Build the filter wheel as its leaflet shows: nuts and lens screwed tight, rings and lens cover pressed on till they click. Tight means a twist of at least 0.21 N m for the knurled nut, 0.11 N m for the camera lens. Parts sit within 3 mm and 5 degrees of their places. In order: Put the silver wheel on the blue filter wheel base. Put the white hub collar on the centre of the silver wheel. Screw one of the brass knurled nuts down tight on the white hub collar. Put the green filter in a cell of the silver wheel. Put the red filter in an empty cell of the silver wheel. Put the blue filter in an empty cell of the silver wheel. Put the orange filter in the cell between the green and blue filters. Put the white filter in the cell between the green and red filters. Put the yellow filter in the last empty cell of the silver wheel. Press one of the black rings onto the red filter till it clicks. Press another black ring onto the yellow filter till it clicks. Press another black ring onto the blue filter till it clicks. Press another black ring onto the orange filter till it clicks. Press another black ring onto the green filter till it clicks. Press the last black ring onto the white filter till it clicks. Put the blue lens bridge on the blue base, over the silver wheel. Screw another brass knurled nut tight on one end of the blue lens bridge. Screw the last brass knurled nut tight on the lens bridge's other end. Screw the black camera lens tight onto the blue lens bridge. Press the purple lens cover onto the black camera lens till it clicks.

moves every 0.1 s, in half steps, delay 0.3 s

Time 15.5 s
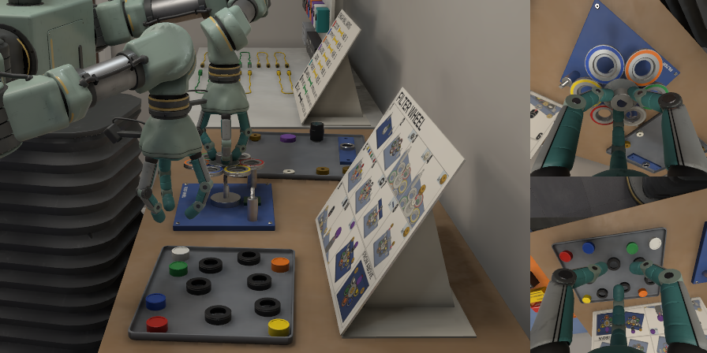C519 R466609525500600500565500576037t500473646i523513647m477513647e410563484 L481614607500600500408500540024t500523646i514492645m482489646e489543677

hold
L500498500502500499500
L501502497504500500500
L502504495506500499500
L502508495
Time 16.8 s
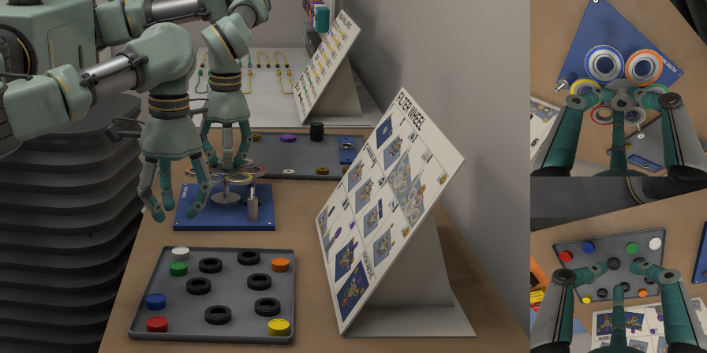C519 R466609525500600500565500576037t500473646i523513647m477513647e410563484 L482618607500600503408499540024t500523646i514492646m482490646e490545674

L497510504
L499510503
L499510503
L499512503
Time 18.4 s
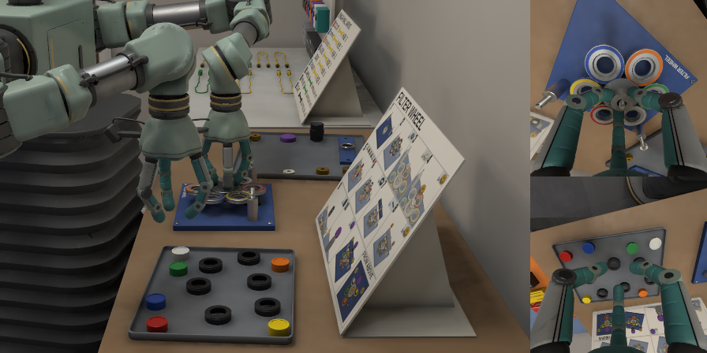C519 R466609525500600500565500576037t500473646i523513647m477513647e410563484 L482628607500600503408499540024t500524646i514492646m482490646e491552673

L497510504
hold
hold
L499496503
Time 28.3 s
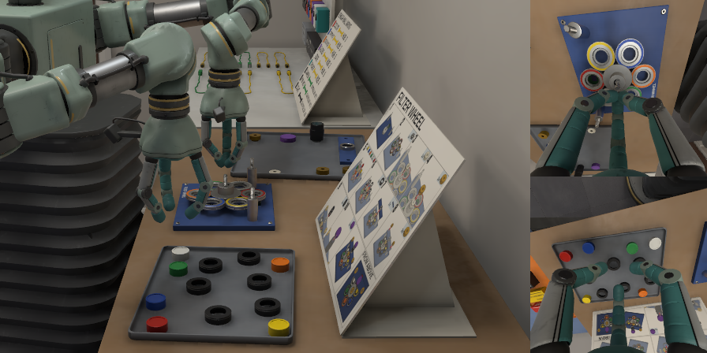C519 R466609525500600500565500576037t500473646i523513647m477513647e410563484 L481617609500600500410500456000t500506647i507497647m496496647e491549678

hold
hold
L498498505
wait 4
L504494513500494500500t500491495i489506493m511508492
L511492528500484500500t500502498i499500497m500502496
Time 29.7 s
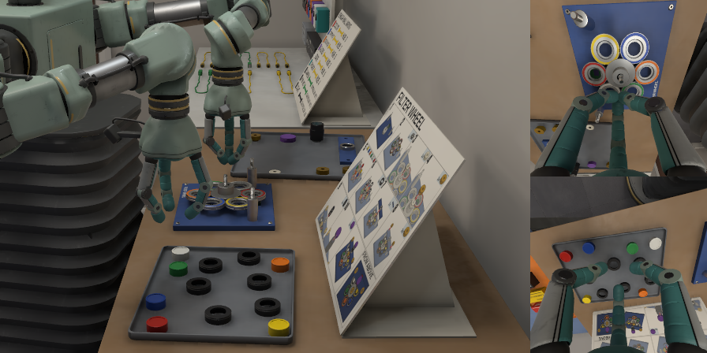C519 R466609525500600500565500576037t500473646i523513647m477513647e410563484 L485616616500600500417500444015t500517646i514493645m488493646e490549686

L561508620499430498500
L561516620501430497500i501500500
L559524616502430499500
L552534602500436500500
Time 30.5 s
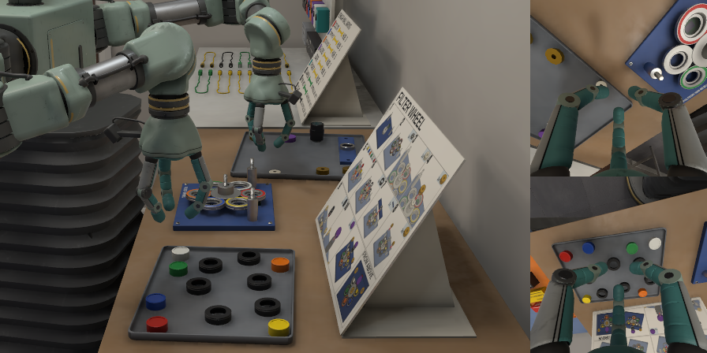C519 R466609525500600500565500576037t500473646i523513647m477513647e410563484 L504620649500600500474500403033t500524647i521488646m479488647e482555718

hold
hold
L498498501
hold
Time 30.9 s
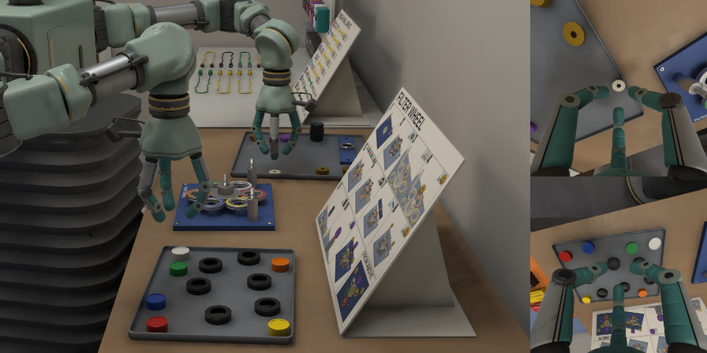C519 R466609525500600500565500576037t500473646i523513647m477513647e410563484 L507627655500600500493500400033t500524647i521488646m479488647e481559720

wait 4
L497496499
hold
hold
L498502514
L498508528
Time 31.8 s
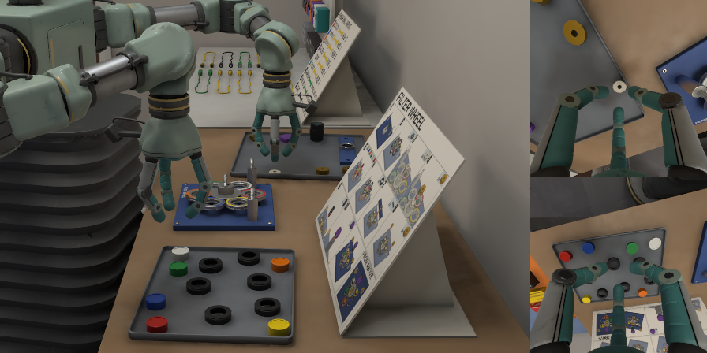C519 R466609525500600500565500576037t500473646i523513647m477513647e410563484 L507627655500600500493500400033t500524647i521488646m479488647e481559720

L498520537499498498500
L499528534
L498532523
L498528514498500501500
L498518505
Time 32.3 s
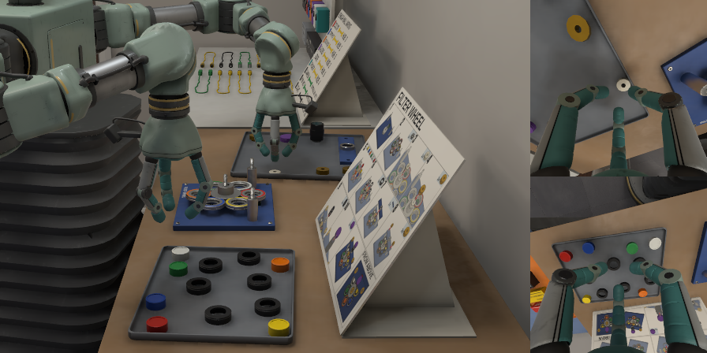C519 R466609525500600500565500576037t500473646i523513647m477513647e410563484 L507629659500600500493500400033t500524647i521488646m479488647e479561724

hold
hold
hold
L498498501
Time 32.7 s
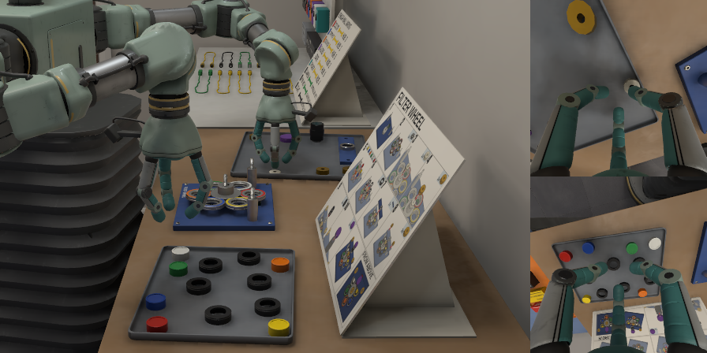C519 R466609525500600500565500576037t500473646i523513647m477513647e410563484 L507634661500600499493499400033t500524647i521488646m479488647e478563725

L498502501
L498504501
L498506501
L498506501
L498506501
L498506501
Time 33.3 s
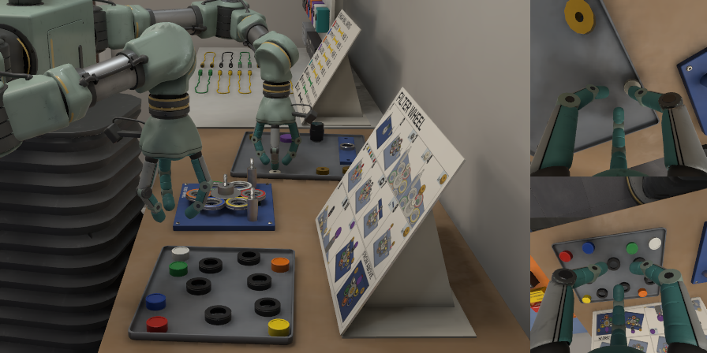C519 R466609525500600500565500576037t500473646i523513647m477513647e410563484 L507634661500600499493499400033t500524647i521488646m479488647e478564725

hold
L498498501
hold
Lt500502501
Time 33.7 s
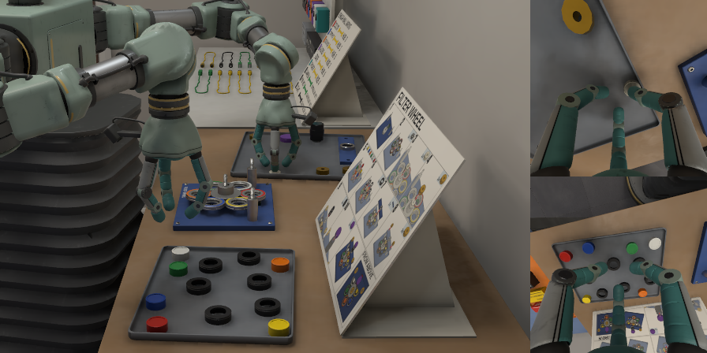C519 R466609525500600500565500576037t500473646i523513647m477513647e410563484 L507635661500600499493499400032t500523646i521488646m479488647e478564725

hold
hold
hold
hold
hold
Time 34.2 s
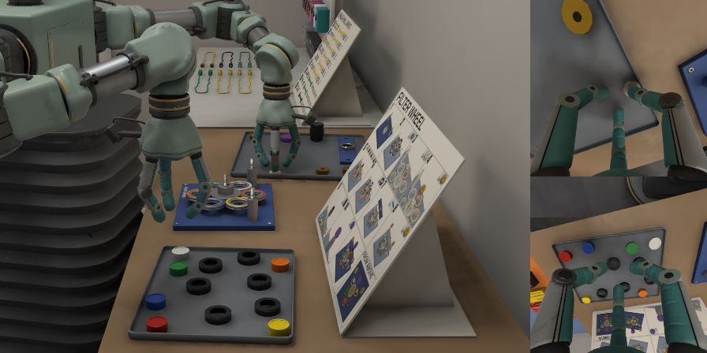C519 R466609525500600500565500576037t500473646i523513647m477513647e410563484 L507635661500600499493499400033t500525646i521488646m479488647e478564725

Lt500502500
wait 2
L498500501502500499500
L499500503t500501501
L498500510502502499500
L500500518
L501500524
L500500527t500499500
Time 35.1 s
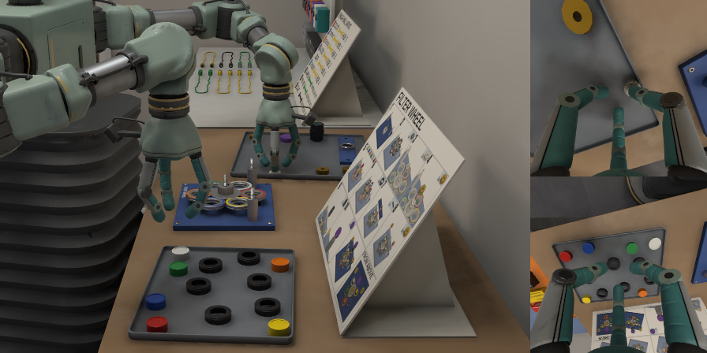C519 R466609525500600500565500576037t500473646i523513647m477513647e410563484 L507635661501600500493500400034t500526647i521488646m479488647e478564725

L500502527
L498502523
Lt500499500
L498500510t500498500
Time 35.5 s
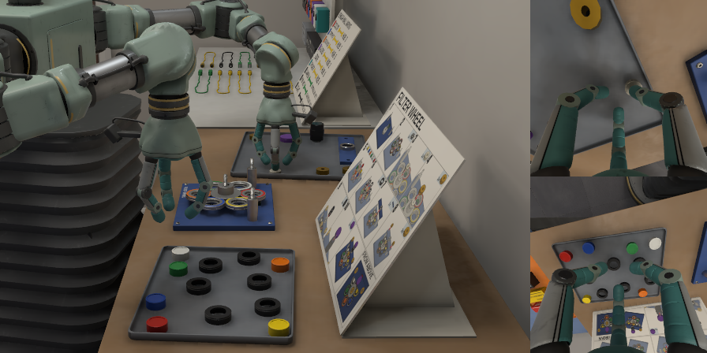C519 R466609525500600500565500576037t500473646i523513647m477513647e410563484 L508635665501600500492500400034t500526647i521488646m479488647e476563727

L498498505
L497496504
L497492504
L498486501
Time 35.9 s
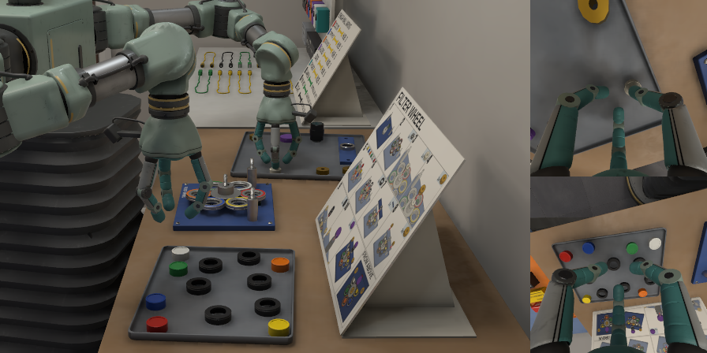C519 R466609525500600500565500576037t500473646i523513647m477513647e410563484 L508635666501600500492500400033t500524647i521488646m479488647e476563728

L498482501
L499478498500508500500t500501500
L496480493500530500500
L498482487500554500500
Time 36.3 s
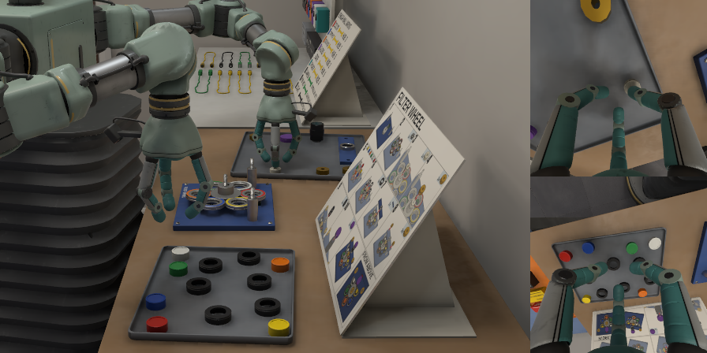C519 R466609525500600500565500576037t500473646i523513647m477513647e410563484 L508634667500600500493500400033t500524647i521488646m479488647e476563729

L496488482500574500500
L497492479500582500500
L497494479500580500500
L497496481500572500500
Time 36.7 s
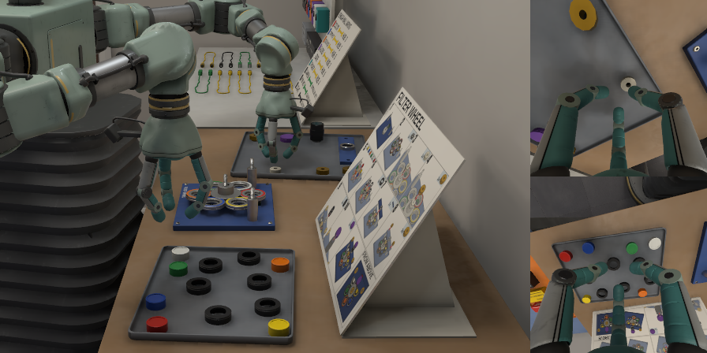C519 R466609525500600500565500576037t500473646i523513647m477513647e410563484 L508631665500600500469500405033t500525647i521488646m479488647e476560727

L497498486500556500500
L497498490500540500500
hold
hold
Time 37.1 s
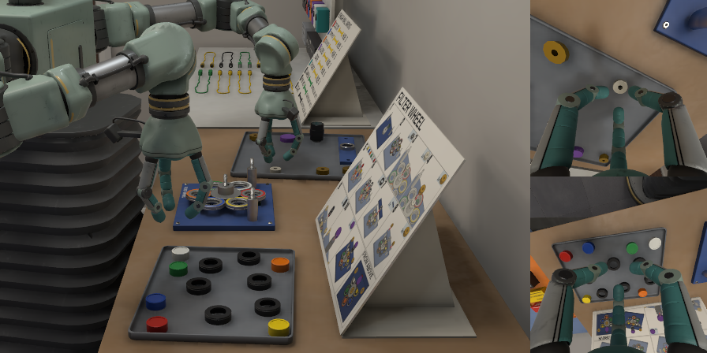C519 R466609525500600500565500576037t500473646i523513647m477513647e410563484 L507631661500600500430500429033t500525647i521488646m479488647e478558724

L498498501
hold
L498498501500500500500
L498500501
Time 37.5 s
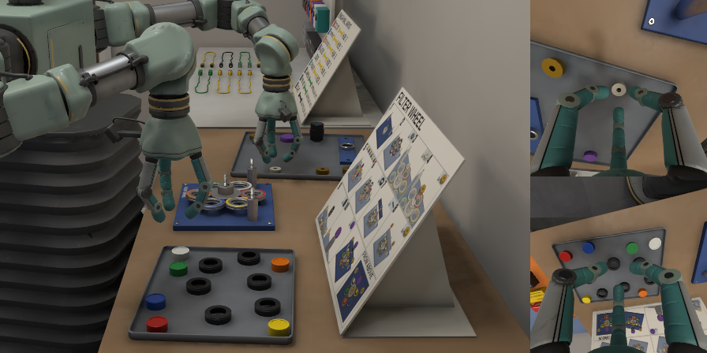C519 R466609525500600500565500576037t500473646i523513647m477513647e410563484 L507631661500600500426500433033t500525647i521488646m479488647e478557724

L498508501
L498520501
L498526501
L500526500
L500522500
L498518501
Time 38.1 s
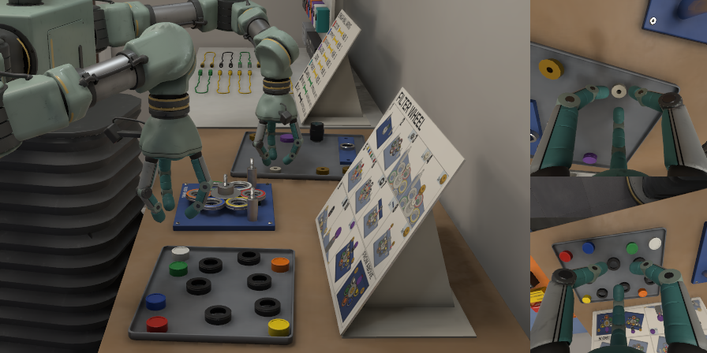C519 R466609525500600500565500576037t500473646i523513647m477513647e410563484 L507634661500600500426500433033t500525647i521488646m479488647e479559723

L498512501
L498508501
L498506501
hold
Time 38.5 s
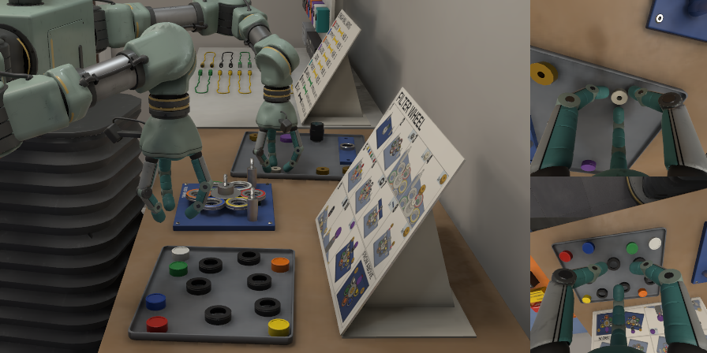C519 R466609525500600500565500576037t500473646i523513647m477513647e410563484 L508637660500600500426500433033t500525647i521488646m479488647e479561723

hold
hold
Lt500495500i496502500m504503500
hold
Lt500494500i496502500m504503500
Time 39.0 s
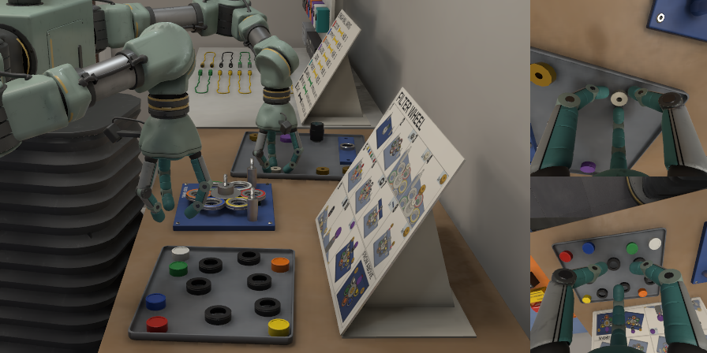C519 R466609525500600500565500576037t500473646i523513647m477513647e410563484 L507637660500600500426500433033t500524647i521488646m479487647e479561723

Lt500495500i496502500m505503500
Lt500495500i496502500
Lt500499500i496503500m501500500
Lt500496498i496503498m505503498
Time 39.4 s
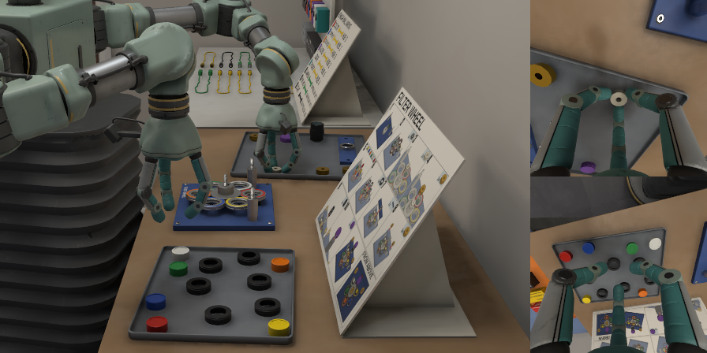C519 R466609525500600500565500576037t500473646i523513647m477513647e410563484 L507637660500600500426500433023t500519647i517490647m483490647e479561723

Lt500493496i491505495m509505495
L497500504t500489495i488507493m514507493
L496490502m513507493
L491480500m512507494
L478470495t500491496
L457468490
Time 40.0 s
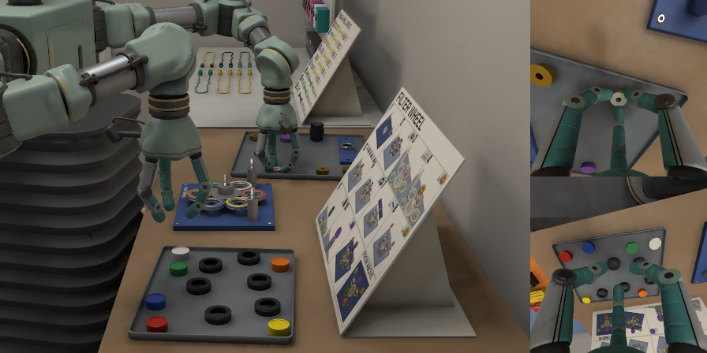C519 R466609525500600500565500576037t500473646i523513647m477513647e410563484 L508637660500600500426500433020t500517646i516491646m484491646e479561723

L433474477
L414484464
L401490448
L399488436
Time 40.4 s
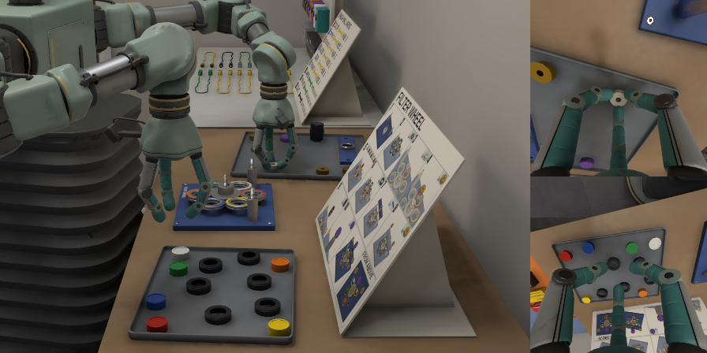C519 R466609525500600500565500576037t500473646i523513647m477513647e410563484 L504633659500600500426500433020t500517646i516491646m484491646e478559724

L405476424
L416464414
L431454405
L447450397
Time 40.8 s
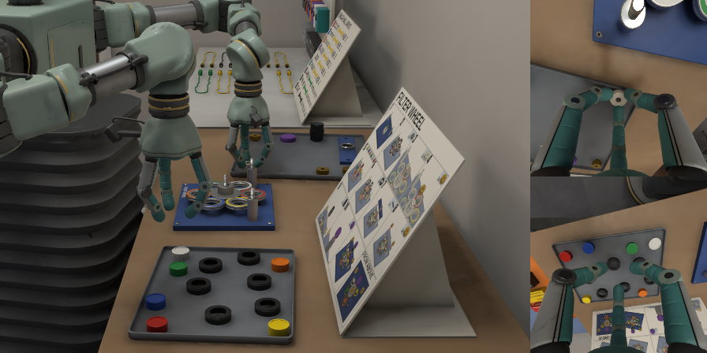C519 R466609525500600500565500576037t500473646i523513647m477513647e410563484 L488631651501600500426501433020t500517646i516491646m484491646e482559718

L466450390
L485452387
L504456389
L517462398
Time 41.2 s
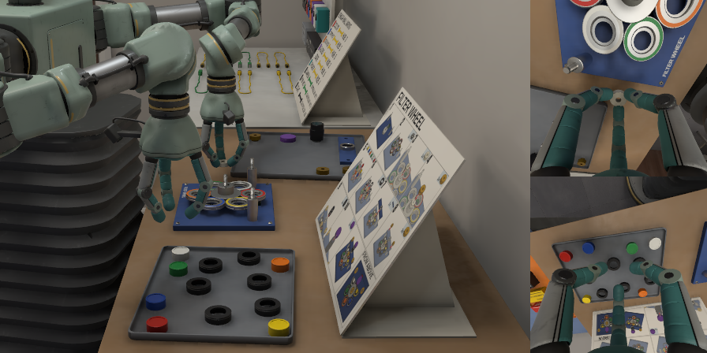C519 R466609525500600500565500576037t500473646i523513647m477513647e410563484 L477624635501600500426501433020t500517646i516491646m484491646e488555701

L524472413
L527482429
L524492448
L519498466
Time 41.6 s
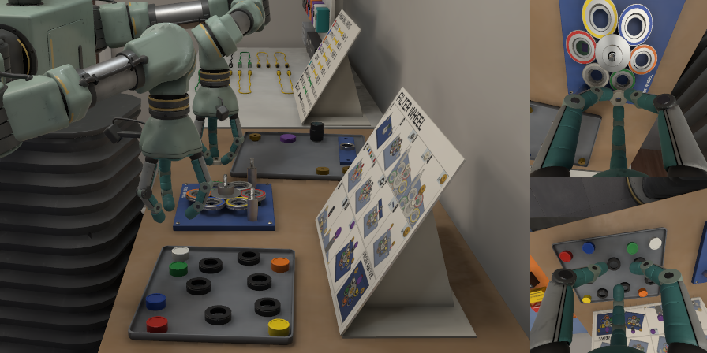C519 R466609525500600500565500576037t500473646i523513647m477513647e410563484 L478617615500600501426501433020t500518646i516491646m484491646e491551683

hold
hold
L500498500
hold
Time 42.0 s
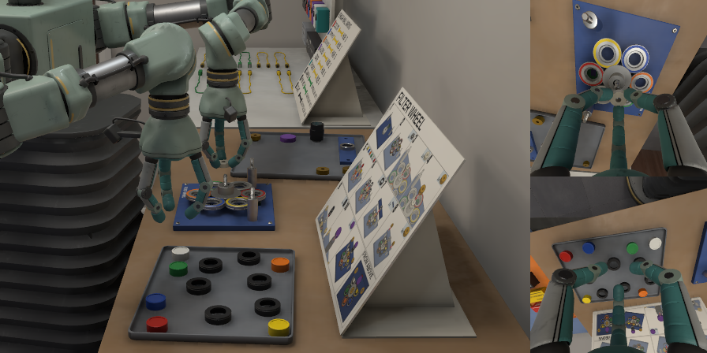C519 R466609525500600500565500576037t500473646i523513647m477513647e410563484 L481617608500600501426500433020t500518646i516491646m484491646e491550677

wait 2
L497502504
L496506506498500501500
L496510506
L498510505
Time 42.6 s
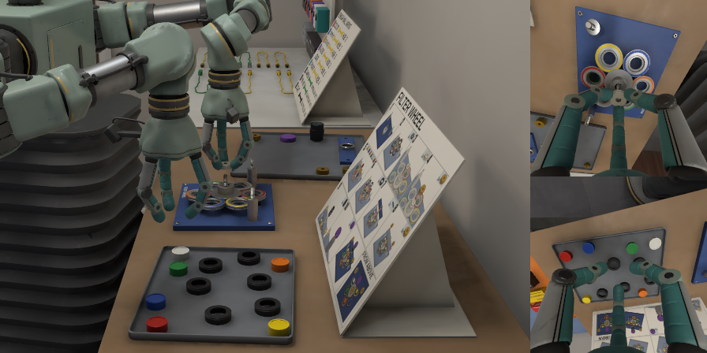C519 R466609525500600500565500576037t500473646i523513647m477513647e410563484 L482617607500600500426500433020t500518646i516491646m484491646e491551676

L497510504
L499510503
L498512501
L498512501
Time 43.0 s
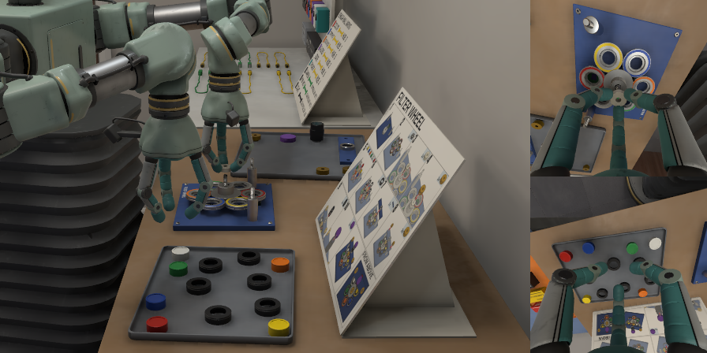C519 R466609525500600500565500576037t500473646i523513647m477513647e410563484 L482619608500600500426500433020t500518646i516491646m484491646e491552677

L496512502
L497510504i488506494m511508494
L497510504
L499510503
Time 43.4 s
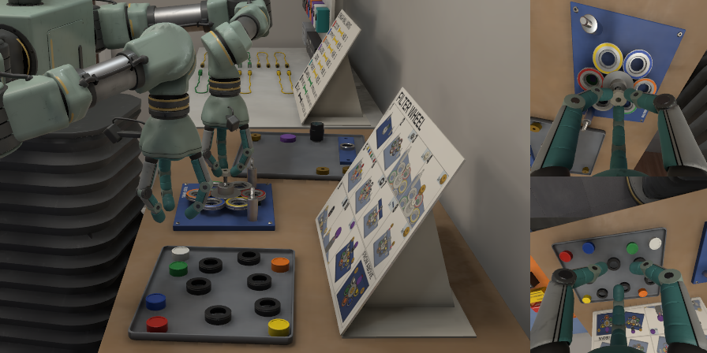C519 R466609525500600500565500576037t500473646i523513647m477513647e410563484 L482621607500600500426500433020t500518646i516491646m484491646e491554677

L499512503
L499512503
L499512503
L497510504
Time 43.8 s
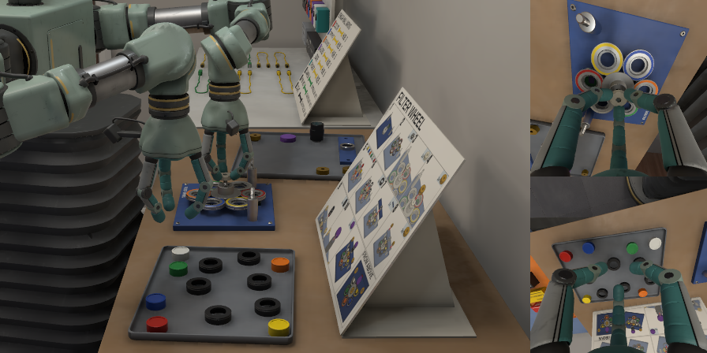C519 R466609525500600500565500576037t500473646i523513647m477513647e410563484 L482624607500600500426500433020t500518646i515491646m483491646e491555677

L496510502
L496510502
L498508501
hold
